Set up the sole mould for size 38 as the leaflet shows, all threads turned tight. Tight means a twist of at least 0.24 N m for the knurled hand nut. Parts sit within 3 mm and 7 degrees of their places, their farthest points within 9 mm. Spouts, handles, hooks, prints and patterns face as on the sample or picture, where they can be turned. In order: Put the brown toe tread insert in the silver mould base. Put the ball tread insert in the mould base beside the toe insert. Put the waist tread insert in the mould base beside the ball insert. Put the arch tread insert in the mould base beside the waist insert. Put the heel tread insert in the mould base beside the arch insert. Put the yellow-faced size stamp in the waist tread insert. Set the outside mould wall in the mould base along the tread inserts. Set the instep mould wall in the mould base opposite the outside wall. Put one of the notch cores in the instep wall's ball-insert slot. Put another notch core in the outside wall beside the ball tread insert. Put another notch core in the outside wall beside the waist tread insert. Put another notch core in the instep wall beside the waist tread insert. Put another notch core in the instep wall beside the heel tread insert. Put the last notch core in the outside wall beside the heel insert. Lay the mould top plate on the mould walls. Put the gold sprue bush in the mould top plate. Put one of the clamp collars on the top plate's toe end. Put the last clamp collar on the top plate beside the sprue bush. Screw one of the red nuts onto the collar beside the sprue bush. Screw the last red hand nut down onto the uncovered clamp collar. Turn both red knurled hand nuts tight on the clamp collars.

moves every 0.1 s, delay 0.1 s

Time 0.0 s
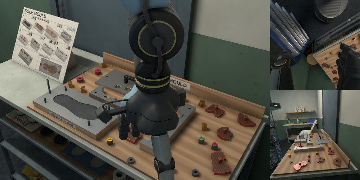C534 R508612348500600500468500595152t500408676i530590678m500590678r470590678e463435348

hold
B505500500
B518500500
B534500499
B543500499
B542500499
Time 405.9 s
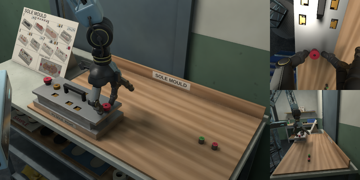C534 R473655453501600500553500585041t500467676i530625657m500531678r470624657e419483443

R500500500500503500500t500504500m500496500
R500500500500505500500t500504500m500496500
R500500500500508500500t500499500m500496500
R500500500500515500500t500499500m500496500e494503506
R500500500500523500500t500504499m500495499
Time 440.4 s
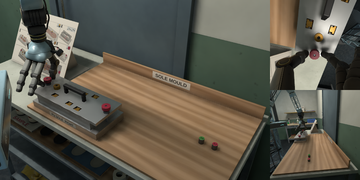C534 R405656500500600500457500410039t500467676i530624657m500530678r470624657e421486445

R500500500t500503500m500497500
R500501500t500505500m500496500
Rt500505500m500496500
R500499500t500505500m500496500
Rt500499500m500496500
R500499499t500499500m500499500
Rt500509497i500498502m500488496r500497503
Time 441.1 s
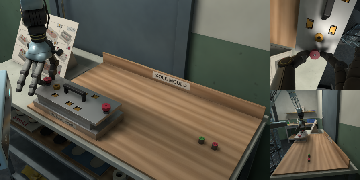C534 R406656500500600500457500410031t500471676i530624657m500525678r470624657e421486445

Rt500519493i500493506m500476490r500495504
Rt500526490m500466484r500493506
Ri500492506r500492506
Ri500492506r500492506
Ri500492506r500492506
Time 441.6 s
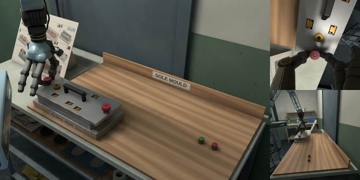C534 R406656501500600500457500410026t500473675i530616664m500523677r470616664e421486445

Ri500492505r500492505
Ri500492505r500492505
R500499499500501500500i500492505r500492505
R500499499500511500500i500492505r500492505
R499499499500524500500r500492504
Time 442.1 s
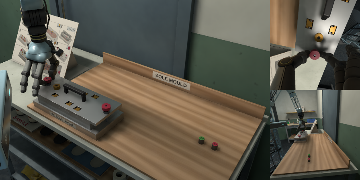C534 R406656501500600500457500410026t500473675i530605672m500523677r470605671e421486445

R499499499500540500500i500497501r500493504
R499498500500552500500i500499500r500494503e474495502
R499498500500559500500i500499500
R499498500500560500500i500497501
R500498500500560500500
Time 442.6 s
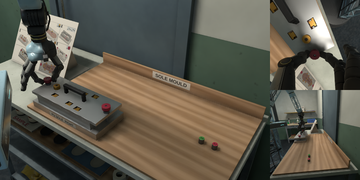C534 R405656501500600500408500461026t500473675i530599675m500523677r470595676e412484447

R500498500500560499500i500497501e470497503
R500498500500560499500
R500497500500559499500
R500497500500559500500e472499502
R500497500500560500500
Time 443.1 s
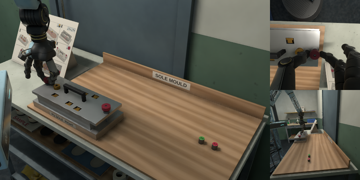C534 R406656501500600500427500568026t500473675i530595676m500523677r470595676e399484448

R500497500500560499500
R500497500500560499500
R500496500500559499500
R501496500500556500500e472502501
R500496500500536500500e480501500
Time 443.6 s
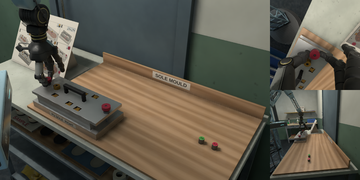C534 R406656501500600500523500597026t500473675i530595676m500523677r470595676e385484450

R500496500500515500500
hold
hold
R500496500500511499500
R500496500500522500500
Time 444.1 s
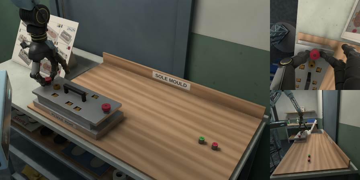C534 R406656501500600500545500589026t500473675i530595676m500523677r470595676e380485451

R500496500500527500500
R501496500500524500500
R500496500500515500500
R500496500500506500500
hold
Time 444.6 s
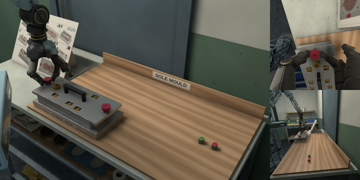C534 R406656501500600500574500567026t500473675i530595676m500523677r470595676e376486451

hold
R500496500500512500500
R500496500500523500500
R500496500500527500500
R500496500500524500500e484502500
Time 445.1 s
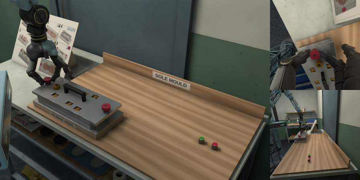C534 R406656501500600500586500551026t500473675i530595676m500523677r470595676e373487451

R501496500500516500500
hold
hold
R500496500500512500500
R500496500500523500500
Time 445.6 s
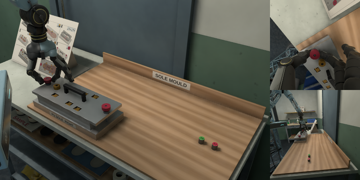C534 R406656501500600500594500535026t500473675i530595676m500523677r470595676e369488452

R500496500500528500500
R501497499500525500500
R501497499500516500500
hold
hold
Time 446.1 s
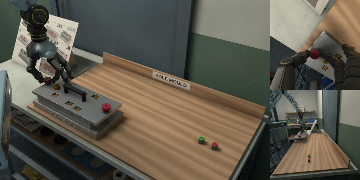C534 R406656501500600500600500498027t500473675i530595676m500523678r470595676e364489453

R501497500500509500500
R500497499500516500500
R500497499500514500500
hold
hold
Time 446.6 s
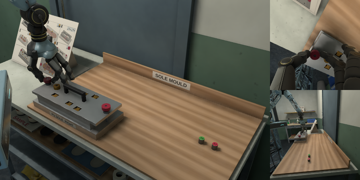C534 R406656501500600501599500484026t500474675i530595676m500523678r470595676e362490453

R500498497500502500500t500517494m500474489
R500499497500502500500t500506498m500491497e495501499
Rt500499500m500501500
R500500497499499500500
hold
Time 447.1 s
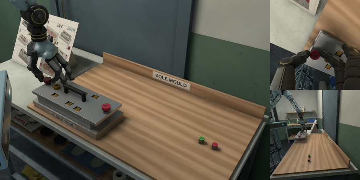C534 R406655501500600501598500482030t500472676i530595676m500526678r470595676e361490453

R500501498500499500500t500500499m500500499
R500501498500494500500t500498500m500502500
R500501498500486500500t500496500m500504500
R500500499500470500500t500496500m500504500
R500500500500455500500i500505497r500505497
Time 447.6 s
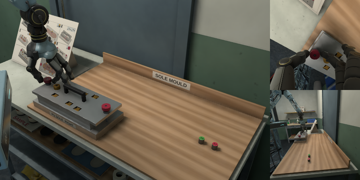C534 R406656501500600501600500496036t500469676i530595676m500528678r470595676e363490453

R500499500500446500500t500499500i500516491r500517491
R500500501500446500500i500517491r500517491e525493497
R500499500500463500500i500520487r500516490
R500500500i500515489r500512491
Ri500511492r500510492
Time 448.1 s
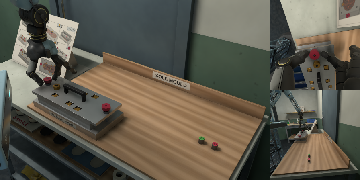C534 R406656501501600501575499567040t500467676i530613666m500530678r470612667e375486451

Ri500506495r500508493
hold
Ri500501499r500503497
hold
R500500499
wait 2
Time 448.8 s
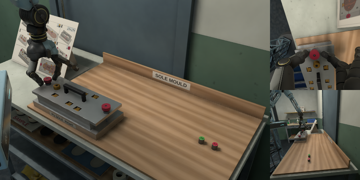C534 R406656501500600501574499568040t500467676i530625657m500530678r470624657e375486451

hold
Rt500503500m500497500
R500501500t500505500m500496500
Rm500496500
R500500500t500504500m500496500
Rt500499500m500496500
R500499499t500499500m500496500
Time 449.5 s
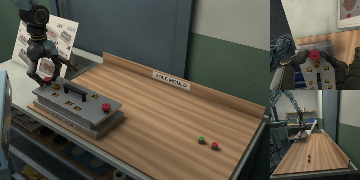C534 R406656501500600501574499568032t500471676i530625657m500526678r470624657e375486451

Rt500504499m500495499
Rt500514496i500494505m500482493r500496504
Rt500522492i500493506m500469486r500493506
Rt500523491i500492506m500466484r500493506
R500499500t500523491i500492506m500465484r500492506
Ri500492506r500492506
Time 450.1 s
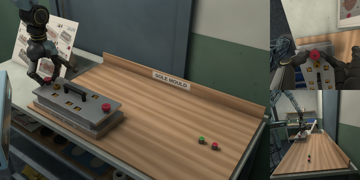C534 R406656501500600501574499568027t500473675i530617663m500523677r470618663e375486451

Ri500492505r500492506
Ri500492505r500492505
Ri500492505m500466484r500492505
Ri500492505r500492505
Ri500492505r500492505
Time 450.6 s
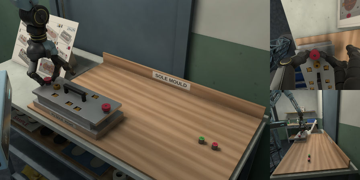C534 R406656501500600501574499568027t500473675i530605671m500523677r470606671e375486451

R500498500i500492504r500494503
hold
hold
Ri500498501r500497501
R500498500500503500500
R500498500500513500500
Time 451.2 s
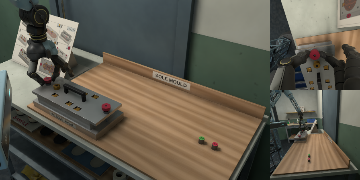C534 R406656501500600501574499567027t500473675i530595676m500523677r470597675e375486451

R500498500500522500500
R500498500500523500500
R500498500500518500500
R500498500500510500500
hold
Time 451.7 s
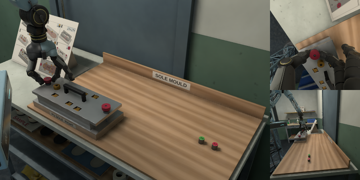C534 R406656501501600500591499542026t500473675i530595677m500523677r470596676e371487452

hold
R500498500500512500500
R500498500500523500500
R500498499500525500500e486504501
R501499499500520500500
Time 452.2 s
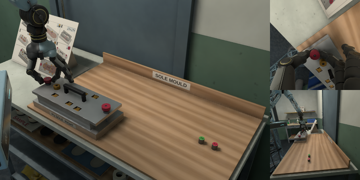C534 R406656501501600500597499523026t500473675i530595677m500523677r470596676e369488452

R501499499500512500500
hold
hold
R500499499500515500500
R500499499500527500500
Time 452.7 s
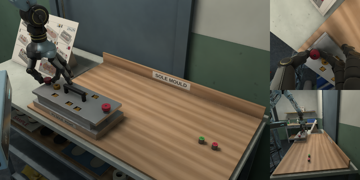C534 R406656501501600500600499509027t500473675i530595677m500523677r470596676e366489453

R500499500500522500500
hold
hold
R500500496t500517494m500474489r500499500
Rt500506498m500491497
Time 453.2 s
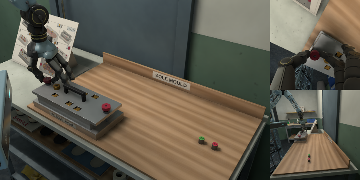C534 R406656502501600501599499485026t500474675i530595677m500523677r470596676e362490453

Rt500499500m500500501r500501500
Rm500501500r500501500
hold
R500498498t500500499m500500499
R500490499t500498500m500502500e495496493
R502481498t500493500i500510495m500507500r500509495e495491487
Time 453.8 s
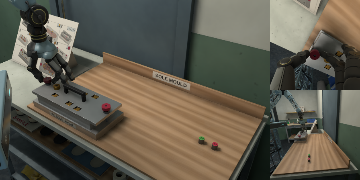C534 R406656501501600500599499485032t500471675i530595677m500526678r470596676e362490453

R509476492t500491500i500517491m500508500r500517490e501486482
R520476485t500494500i500523486r500517490e509484481
R534482476t500498500i500518487r500516489e520485485
R544488468r500512491e528487490
R551495463i500505496r500510492e534490494
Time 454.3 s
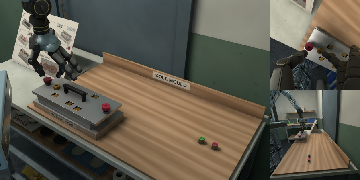C534 R413645495501600501599499485047t500463675i530618663m500534678r470614665e365483445

R553498462500501500500e536493497
R553500462e536495498
R553500461i500505496
R553500461i500504496
R553500462
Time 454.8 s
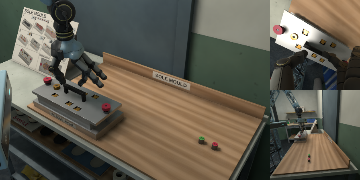C534 R440644476500600501599500484047t500464675i530622660m500534678r470624658e384479442

R552502463
R549505464e535506505
R544513468e533512512
R536520474e535515515
R524524483e532515513
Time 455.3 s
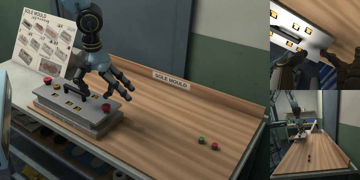C534 R464646459500600501599500484047t500464675i530625657m500534678r470624657e404480443

R512522491
R504514496
hold
hold
hold
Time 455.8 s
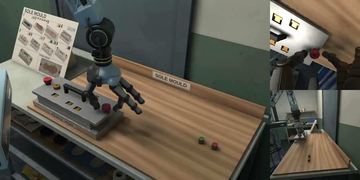C534 R473655452500600500599500484047t500464675i530625657m500534678r470624657e415486447

hold
hold
R500500500
R500501500
hold
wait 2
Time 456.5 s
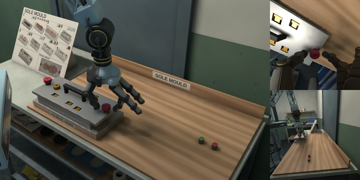C534 R473655452501600500599499484047t500464675i530625657m500534678r470624657e415486447

R500501500t500502500m500497500
R500502501t500504500m500495500
hold
R500499500t500504500m500496500
Rt500504500m500496500
Rt500504500m500496500
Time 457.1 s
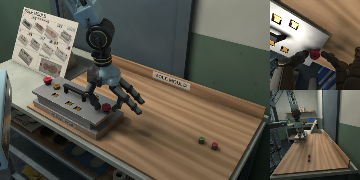C534 R473656453501600500599499484038t500468675i530625657m500529678r470624657e415486448

Rt500504500m500496500
Rt500504500m500496500
Rt500499500m500500501
Rt500507498i500497503m500487496r500498502
Rt500516495i500493506m500474490r500493506
Rt500523491i500493506m500465483
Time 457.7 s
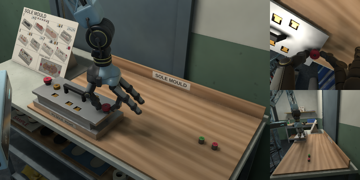C534 R473656453501600500599499484029t500472675i530623658m500524678r470623658e415486447

R500500500i500492506m500467484r500492506
Rt500523491i500492506m500465484r500492506
R500499500500502500500i500492506r500492506
R500499500500511500500i500492505r500492505
R500500500500521500500i500492505r500492505
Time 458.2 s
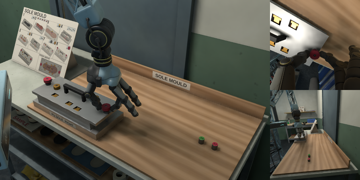C534 R473656453501600500598499483027t500473675i530612667m500523677r470612667e415486448

R500500500500523500500i500492505m500466484r500492505
R500499499500519500500t500522492i500492505r500492505
R500499499500511500500i500493504
R500500499500505500500
hold
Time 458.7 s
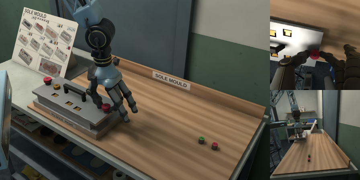C534 R473656453501600500589499454027t500473675i530599675m500523677r470600675e412488451

hold
R500500500500513500500
R500500500500524500500e489507512
R500500500500526500500
R499500499500521501500
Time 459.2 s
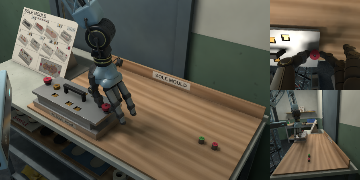C534 R473656453501600500578499437026t500473675i530598675m500523677r470599675e410489453

R498500497500512501500
hold
hold
Rt500517494i500499500m500474489
Rt500506498m500491497
R498501498t500499500i500501500m500500501
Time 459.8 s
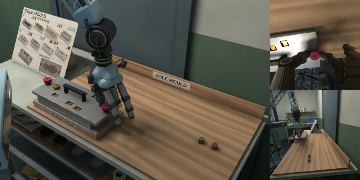C534 R474656453501600500569500427027t500473675i530597675m500523677r470599675e408490455

Ri500501500m500501500
R499500499t500499500
R499498499m500500499
R499488499t500497500m500502500
R500476499t500493500i500508495m500508500r500508495
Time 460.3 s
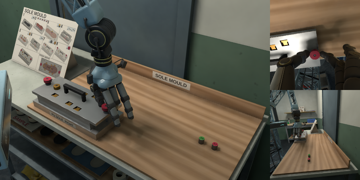C534 R473655452500600500568500427032t500471675i530599675m500526678r470599675e408490455

R500460500t500488500i500515491m500511500r500514491e472481481
R500449500t500488500i500520487m500512500r500519487e465477474
R500442501t500488500i500515490m500512500r500515489e464475468
R500444500t500488500i500510492m500511500r500512491e469477466
R501455500t500488500i500505495m500512500r500507494e477483473
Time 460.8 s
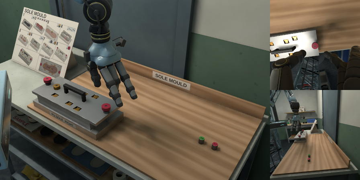C534 R473632453501600501568500427061t500457675i530619662m500541678r470619662e395480443

R500470500t500488500i500505496m500512500
R500484500t500490500i500505496m500509500r500501499
Rt500494500i500503497r500505496
Ri500503497m500503500r500505496
hold
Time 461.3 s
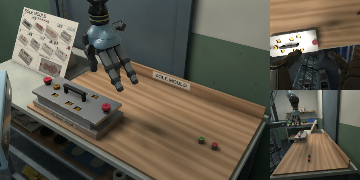C534 R473621452501600500568500427088t500443676i530623659m500554678r470624658e388474434

Rm500501500
hold
hold
hold
hold
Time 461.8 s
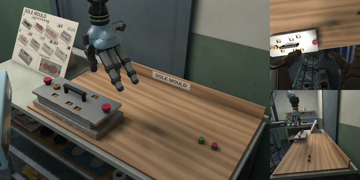C534 R473621452500600500568500427090t500442676i530624657m500555678r470623658e388474434

hold
hold
hold
hold
hold
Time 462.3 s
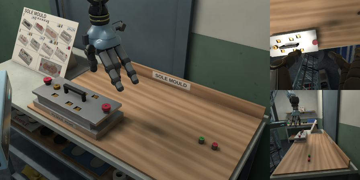C534 R473621452500600500568500427090t500442676i530624657m500555678r470623658e388474434

done
